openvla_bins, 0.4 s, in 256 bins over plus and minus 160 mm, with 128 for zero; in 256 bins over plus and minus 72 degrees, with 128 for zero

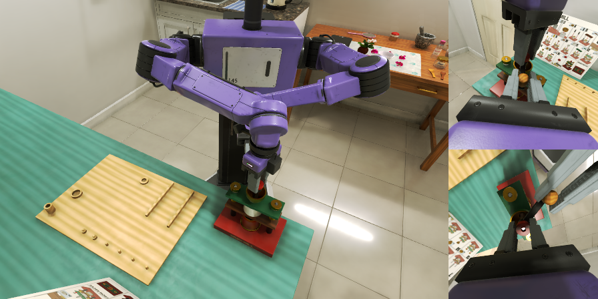R 89 90 682, -2 73 68, 67 -50 55, 28. L 88 44 735, 0 90 -44, -100 -1 -2, 22. Base. Camera 1553, 2 -72 -69

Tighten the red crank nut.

127 128 128 126 188 185 0 128 128 128 128 128 128 61 128 128 128
